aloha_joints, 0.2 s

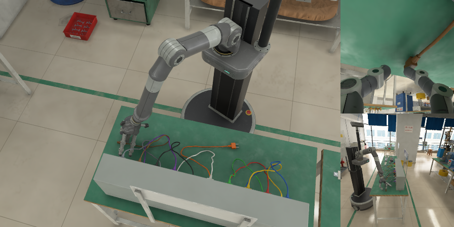R joints 10 64 -5 93 -118 15 49, 720 -225 824, 41 -35 -84, 66 75 1, 24, tips 0 -25 176, 30 125 157, 0 23 178, -30 125 157. Torso joints 877. Base. Camera 1091 554 2471, -35 -35 -87, -64 77 -5
[0.166, 1.113, -0.082, 1.615, -2.061, 0.255, 0.860, 0.16, 0.000, -0.025, 0.176, 0.030, 0.125, 0.157, 0.000, 0.023, 0.178, -0.030, 0.125, 0.157, 0.877, 0.000, 0.000, 0.000]

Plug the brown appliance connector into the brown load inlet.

[0.093, 1.135, -0.157, 1.573, -1.931, 0.196, 0.825, 0.16, 0.000, -0.025, 0.176, 0.030, 0.125, 0.157, 0.000, 0.023, 0.178, -0.030, 0.125, 0.157, 0.879, 0.000, 0.000, 0.000]
